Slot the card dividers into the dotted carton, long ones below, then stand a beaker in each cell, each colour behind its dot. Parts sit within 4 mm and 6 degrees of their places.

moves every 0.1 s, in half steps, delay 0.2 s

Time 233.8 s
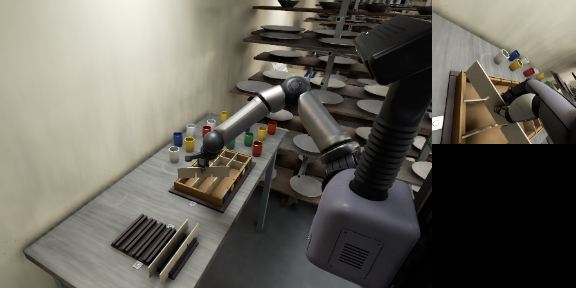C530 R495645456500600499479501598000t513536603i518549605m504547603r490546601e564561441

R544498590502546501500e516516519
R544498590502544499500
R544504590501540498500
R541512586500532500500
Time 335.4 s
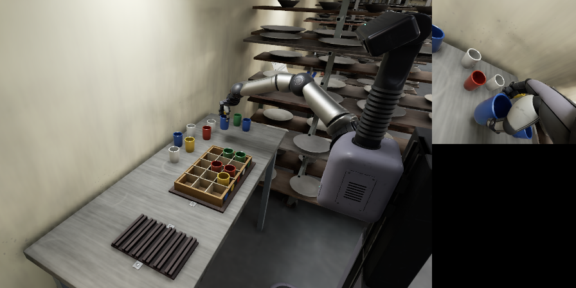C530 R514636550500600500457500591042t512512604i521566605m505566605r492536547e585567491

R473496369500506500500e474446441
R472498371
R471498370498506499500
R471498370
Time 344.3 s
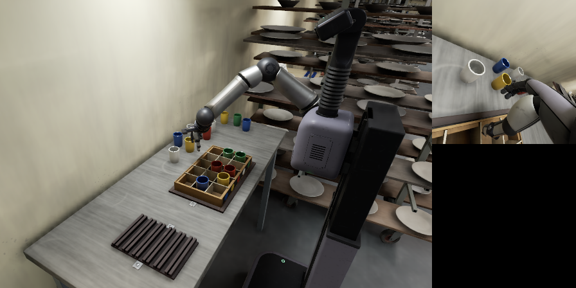C530 R483645499501600500467500595063t513501605i520577605m505576605r492533556e551559496

R464502611499500502500
R464508611e494542552
R469516599501502502500e492548545
R479522571
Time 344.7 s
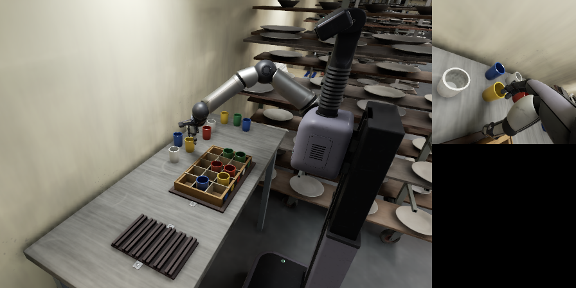C530 R476645518501600500467501595063t513501605i520577605m505576605r492533556e550565506

R487524540
R495516517
hold
hold
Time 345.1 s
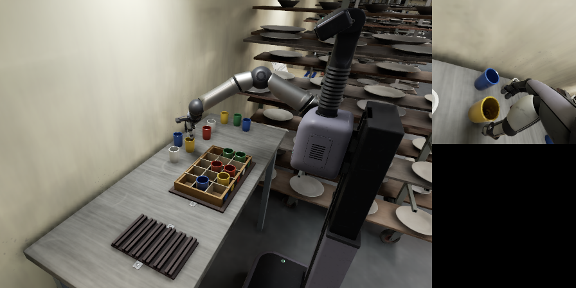C530 R472649530500600500468500595063t513501605i520577605m505576605r492533556e548571510

hold
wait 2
R502498494
R500496494
hold
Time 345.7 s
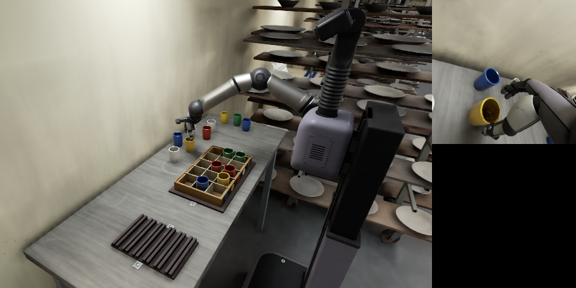C530 R472650531500600500468500595063t513501605i520577605m505576605r492533556e548572510

hold
hold
R502514501t500504500i500495500m500496500
R502528501t500505500m500495500
R502540501t500505500i500495500
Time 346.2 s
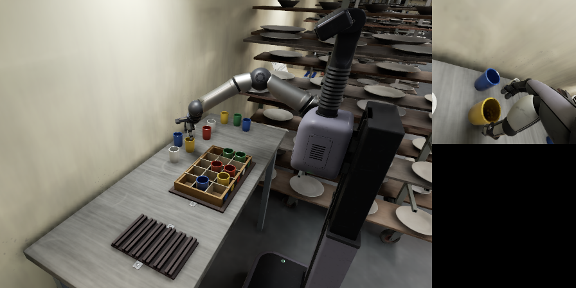C530 R472650531500600500468500595063t513501605i520577605m505576605r492533556e548572510

R502542501t500505500i500495500m500495500
R502532501t500505500i500495500m500495500
R501520498i500495500m500495500
R501508498t500504500i500495500m500495500
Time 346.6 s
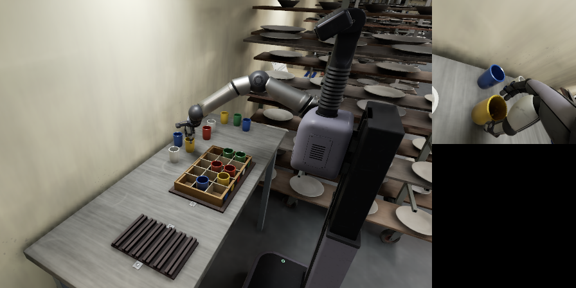C530 R472656531500600500468500595052t513506605i520571605m505571606r492533556e547575510

Rt500504500i500495500m500499500
Rt500499500i500495500
Rt500504500i499499500m500498499r500500499
Rt500509500i499497500m500495499r500500498
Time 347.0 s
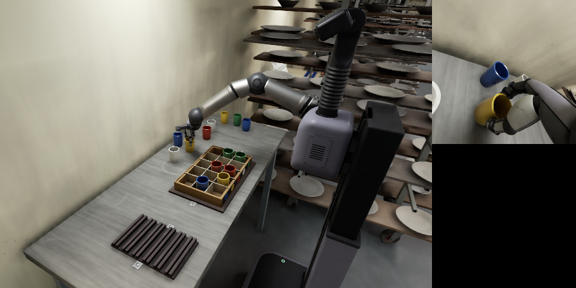C530 R472659531500600500468500595044t513510605i520566605m505567606r492533556e546577509

Rt501514499i499496500m500494499r500500497
Rt501512498i499496499
Rt501513498i499494499m500493499r500500498
Rt501512498i499493499r500500498
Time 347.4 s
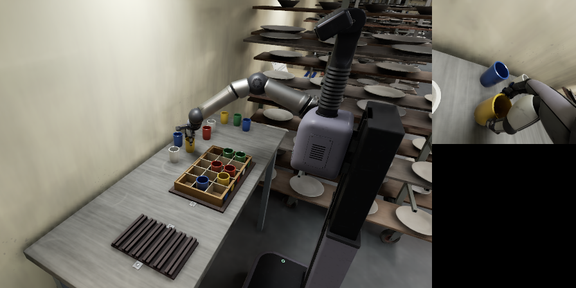C530 R472659531500600500468500595042t512511605i520565606m505566605r492533554e546577509

Rr500500498
R501488498r500500498
R501474498
R501454498i500494499r500500498
R503438497
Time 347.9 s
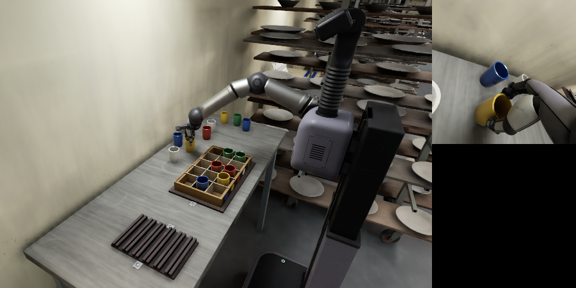C530 R472657531500600500468500595041t513511604i520564605m505566605r492533550e546576509

R503416495e521458508
R504406486r500501498
R509416457
R517438422
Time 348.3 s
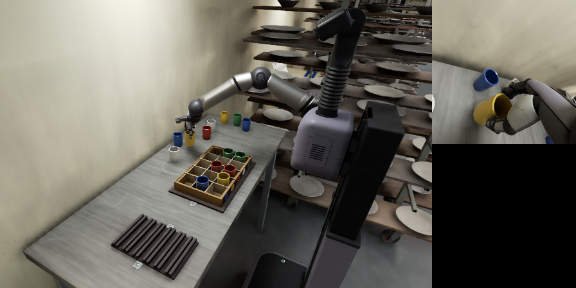C530 R472644531500600500468500595041t513511604i520564605m505566606r492534549e550569510

R524464388
R527482375500500500500r500501499
R529494367e502472445
R529498367e500478444
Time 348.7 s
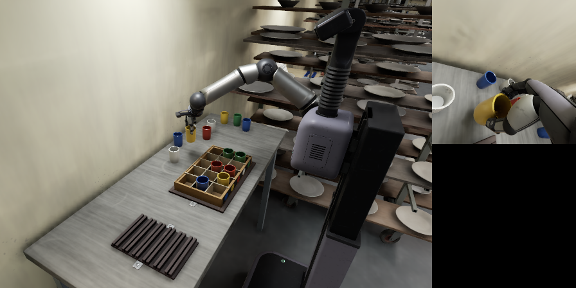C530 R475636517500600500468500595041t513511604i520564605m505566606r492534547e552562505

R530498365e499484440
R529498367e498490439
R528502371e492502452
R526504381e488512468
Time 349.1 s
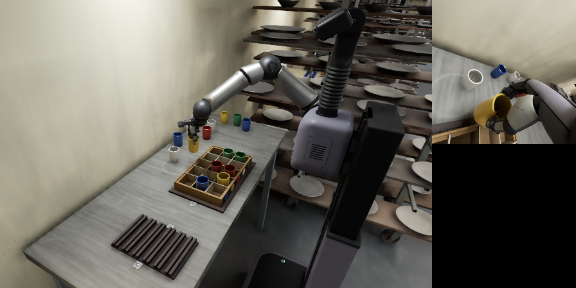C530 R481636493500600500468500595041t513511604i520564605m505566606r492535547e552557494

R520512410e485520486
R514514442e485524496
R508512471e489518503
R503504488
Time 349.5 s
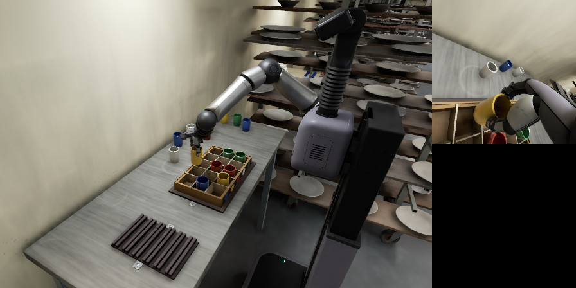C530 R485638473500600500468500595041t513511604i520564605m505566606r492535547e550559487

hold
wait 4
R499498502
hold
hold
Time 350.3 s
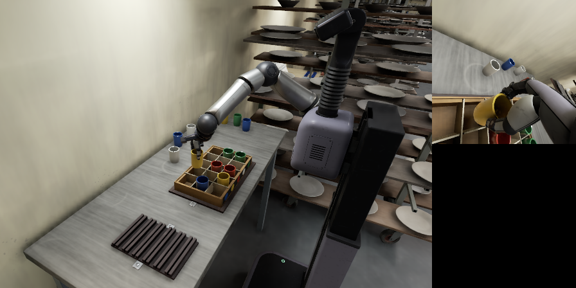C530 R486639471500600500468500595041t513511604i520564605m505566606r492535547e549561488

R502500501
hold
hold
R501514498501500498500
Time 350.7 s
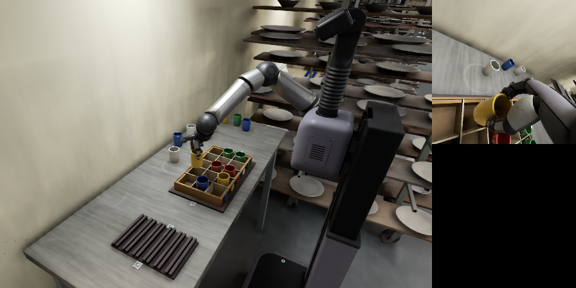C530 R486639471500600500468500595041t513511604i520564605m505566606r492535547e549561488

R501534496501500496500e482528504
R499560496e472550513
R501578498e468564520
R500576500e473560516
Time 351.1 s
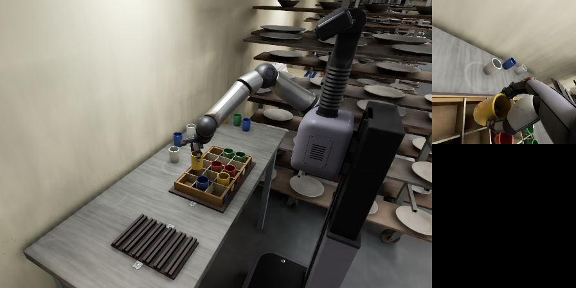C530 R486643471501600500468500595041t513511604i520564605m505566606r492535547e548562488

R502564499
R502542499
R503526497e493522504
hold
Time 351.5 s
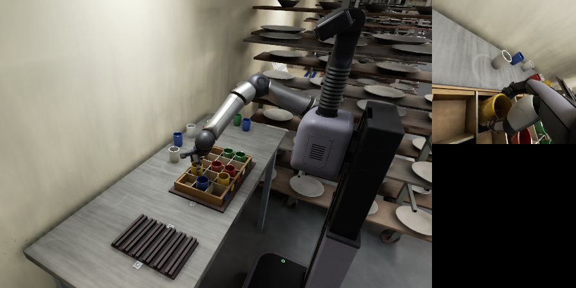C530 R485656471502600500468500595041t513511604i520564605m505566606r492535547e543573490

hold
hold
R500502500t500510499i499496500m500495499r500501500
Rt500503500i500499500m500498500r500501500
R500500500t500499500i500501500m500501500r500499500
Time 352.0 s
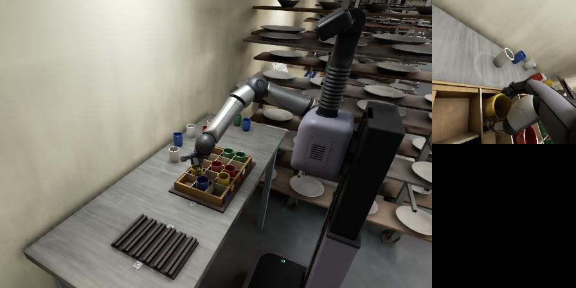C530 R485658471501600501468500595042t513511604i520564605m505566605r492536547e542575491

Rt500498500i500502500m500502500r500499500
Rt500497500i500504500m500504500
Rt500496500i500505500m500505500
Rt500492500i500510500m500509500r500499504
Rt500494500i500509500r500498505
Rr500498505
Rt500499500m500503500r500500505
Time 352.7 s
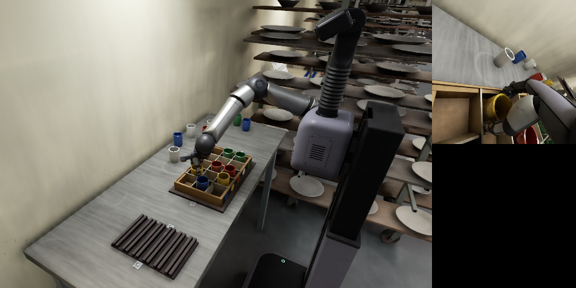C530 R485658471502600500468500595053t513505604i520571605m505572606r492535547e542576491

hold
R502496499r500501503
R502490499
R502482499r500500501
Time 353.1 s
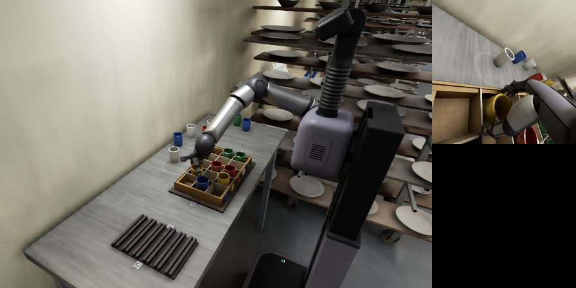C530 R485658471502600501468500595063t512501604i520577605m505577606r492534554e542575491

R500472500
R499458504
R496448514500498500500
R485450541500492500500e514476533
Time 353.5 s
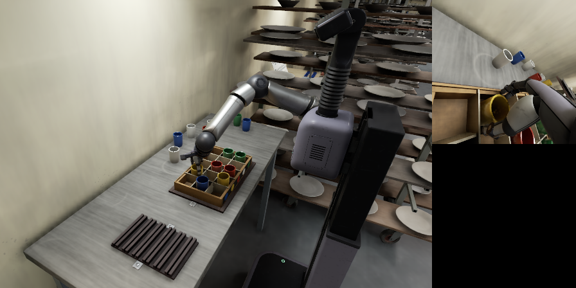C530 R486655471502600501468500595063t512501604i520577605m505577606r492534555e543574491

R473464569500482500500e517482552
R462480595500472500500e517492567
R459492609500466500500e520498572
R457498615500462500500e522504574
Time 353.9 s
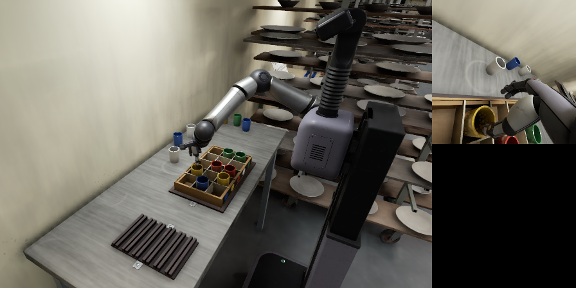C530 R482647479502600500461500592063t512501604i520577605m505577606r492534555e546569499

R457498615499460502500e524508573
R457498615499460502500e525516571
R457498615499460502500e522524566
R455498614499462502500e519532561
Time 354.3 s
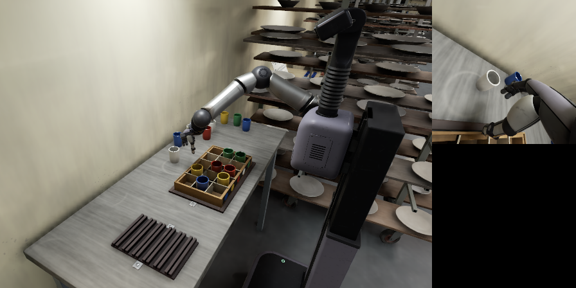C530 R473646500501600500441501581063t512501604i520577605m505577606r492534555e550570512

R455498614499462502500e517538554
R456500612499460502500e512548549
R456500612499460502500e506558539
R457504607501464502500e497570526
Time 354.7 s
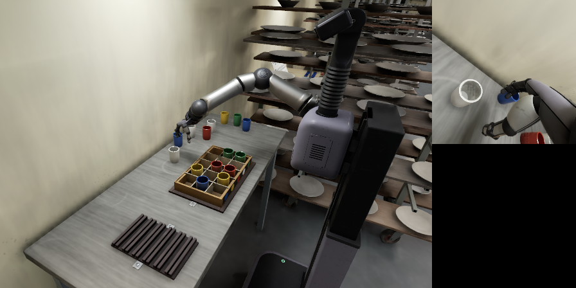C530 R466646518501600500425501566063t512501604i520577605m505577606r492534555e552575521

R462508597501470502500
R475516572502480501500
R484518543
R493514517
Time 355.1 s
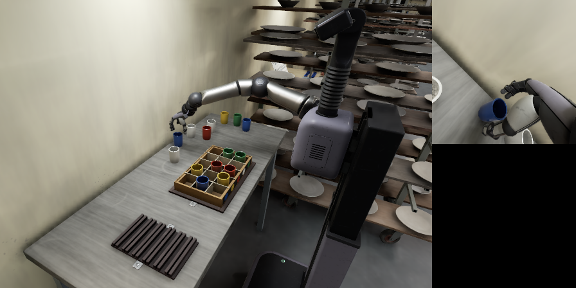C530 R457648540500600499412501547063t512501604i520577605m505577606r492534555e551590525

hold
hold
hold
hold
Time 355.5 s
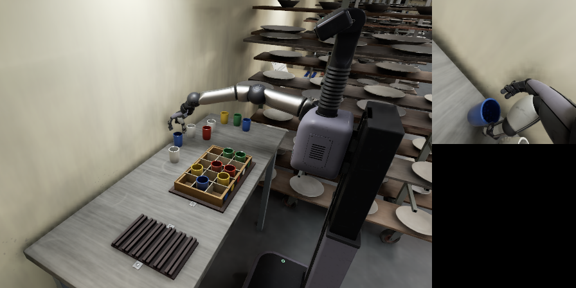C530 R455650544500600500410501544063t512501604i520577605m505577606r492534555e550593524

hold
hold
R502496494
hold
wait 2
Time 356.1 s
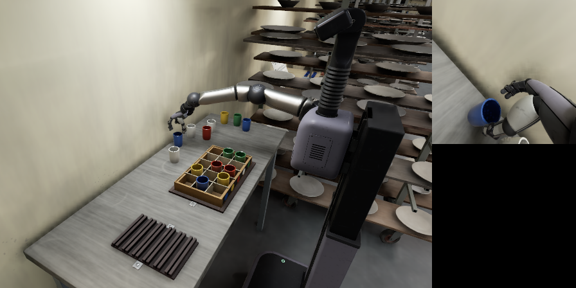C530 R455650543500600500410500544063t512501604i520577605m505577606r492534555e550593524

R502512501t500504500i499496500m500496500
R502528501t500505500i499495500m500495500
R502540499t500505500
R502540499t500505500i500495500m500495500
R502530499t500505500i500495500m500495500
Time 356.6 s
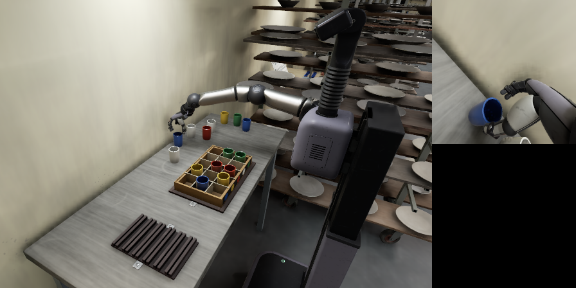C530 R456652543500600500410500544057t513504604i520574605m505574606r492534555e550594524

R502520499i500495500m500495500
Rt500504500i500495500m500495500
R501502498t500504500i500495500m500495500
Rt500499500i500495500m500500499
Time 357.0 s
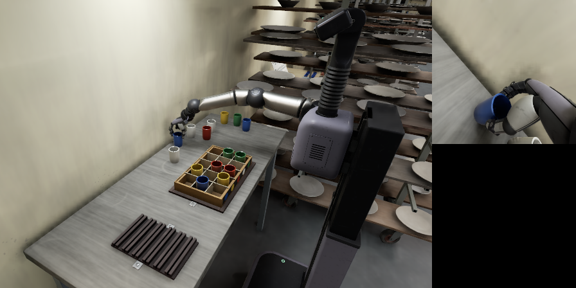C530 R456658544500600500410500544047t513509604i520568605m505569606r492534555e549597523

Rt500503500i500499500m500499499
Rt501508499i500498499m500497499r500500499
Rt501514499i500497499m500494499r500500497
Ri500496499
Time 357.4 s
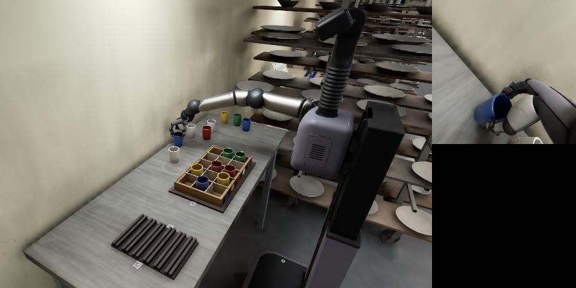C530 R456659544500600500410500544044t512509604i520565605m505567605r492534555e549597523

Ri499494500m500493499
Rr500500498
Rr500500498
R501488496r500500498
R501476498
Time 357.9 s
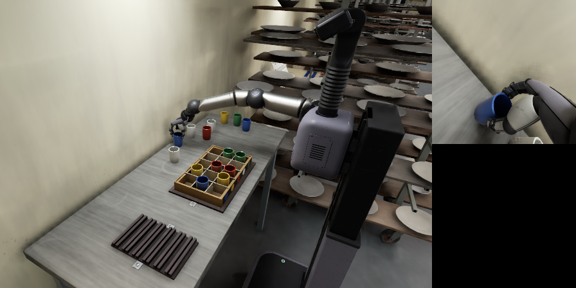C530 R456659544500600500410500544042t513511605i520565605m505566605r492534552e549597523

R501458498r500500498
R502442499
R503424497500498500500
R505410491499494502500r500501498
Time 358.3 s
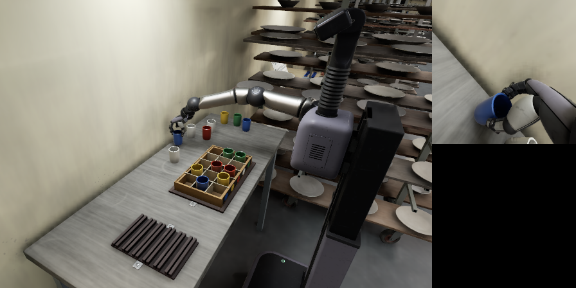C530 R456655544500600500410500544042t513511605i520565606m505566605r492534550e549595524

R509414467500488500500
R516430440500480500500e527448522
R522456409500474500500e531454523
R527476389500470500500r500501499
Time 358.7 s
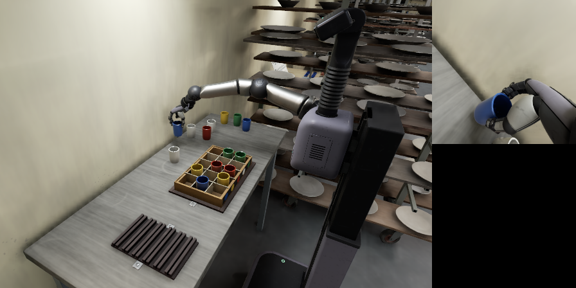C530 R457640541500600500408500540042t513511605i520565606m505566605r492535548e552587526

R531490378500468500500
R534496374500466500500
R534498372498466499500
R534498374498466499500e505478495
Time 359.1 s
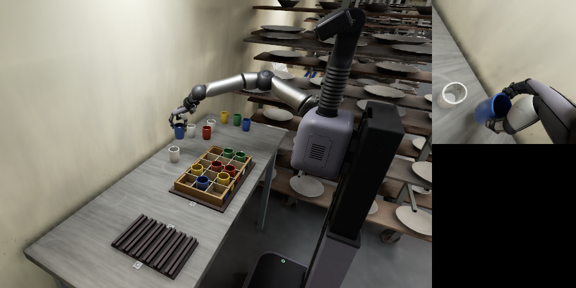C530 R462636519500600500402500519042t513511605i520565606m505566605r492536547e558577529

R532498374498468499500e501482490
R532498374500468500500e495486486
R532498374500466500500
R532496374500466500500
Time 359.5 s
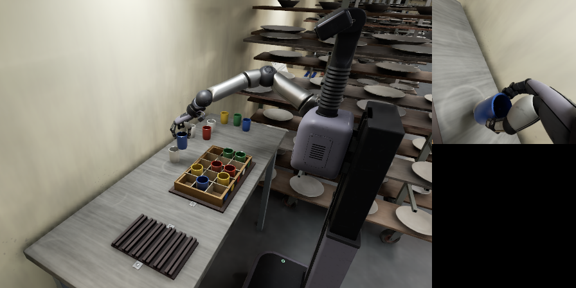C530 R468636496500600500400500499042t513511605i520565606m505566605r492536547e558573527

R534498374500466500500
R534498374500468500500
R532502380500472500500e480494466
R529504392500478500500
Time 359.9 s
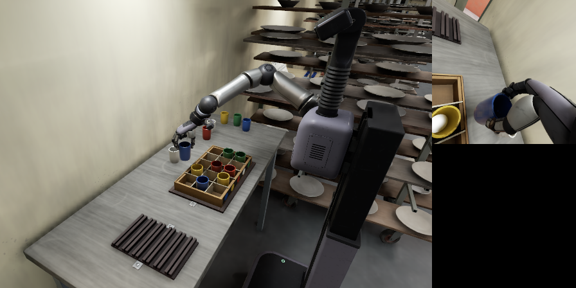C530 R474636474500600500402500478042t513511605i520565606m505566605r492536547e555570522

R520510418498486499500
R514514448
R507512475
hold
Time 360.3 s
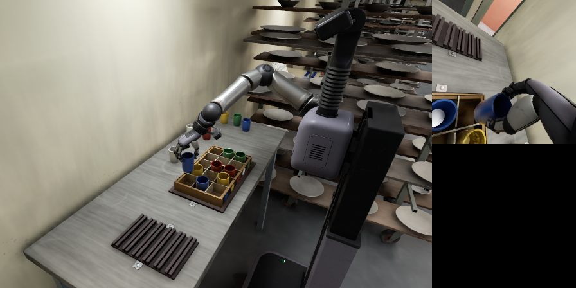C530 R478638458500600500405500468042t513511605i520565606m505566605r492536547e552569516

hold
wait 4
R502498501
hold
hold
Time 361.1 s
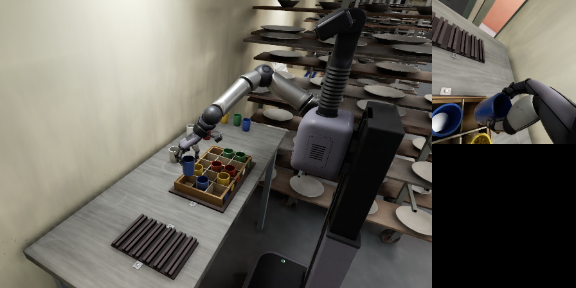C530 R479639457500600499405500468042t513511605i520565606m505566605r492536547e551570515

hold
R501514498
R501534496498500499500t499512498
R503560497
R501576496e481538495
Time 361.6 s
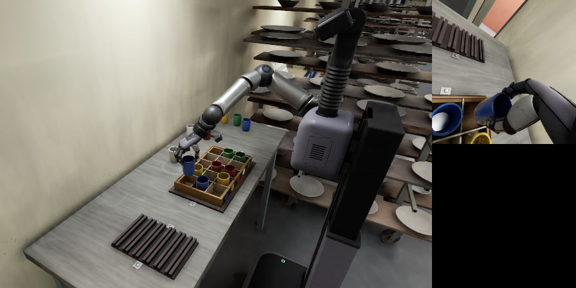C530 R479639458500600499405500468042t513511605i520565606m505566605r492536547e551570515

R502576499
R501564498
R502542499
R502524499t502512499
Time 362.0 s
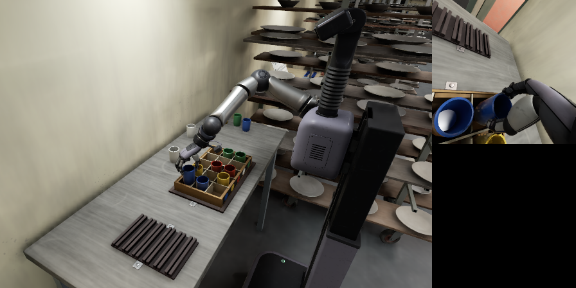C530 R479652457500600498405500468042t511511604i520565606m505566605r492536547e548576514

R502510499
hold
hold
Rt500509499i500496499m500495499
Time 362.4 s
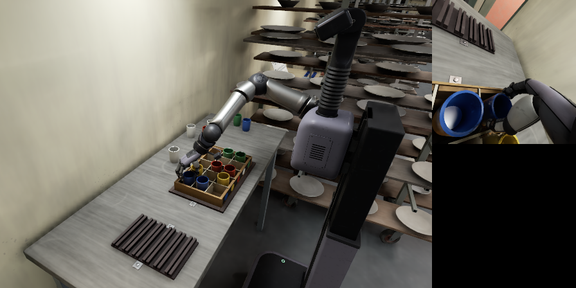C530 R479658457500600498405500468042t512511604i520565606m505566605r492536547e547578513

R501498498t500503500i500499500m500498500
R501494498t500499500i500501500m500501500
R501490498t500498500i500502500m500502500
R501482498t500497500i500503500m500504500
R502470501t500496500i500504500m500504500
R499456504t500492500i500510500m500509500r500499504
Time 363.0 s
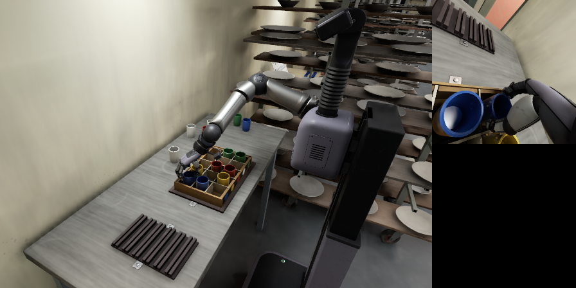C530 R479657457500600498405500468045t512509604i520566606m505567605r492536547e547578513

R494448513500502500500t500494500r500498505
R484454537500512500500r500498506
R473464561502524501500r500499505e514490518
R467480576502534501500r500500504
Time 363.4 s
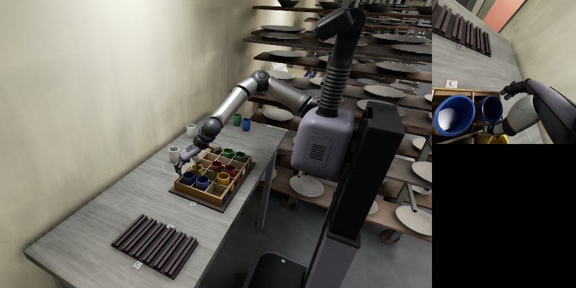C530 R478650459500600498405500469061t512502605i520576606m505576605r492534550e550573515

R465490584502540501500
R463496583500542500500
R463498583500544500500
R463498583502544501500
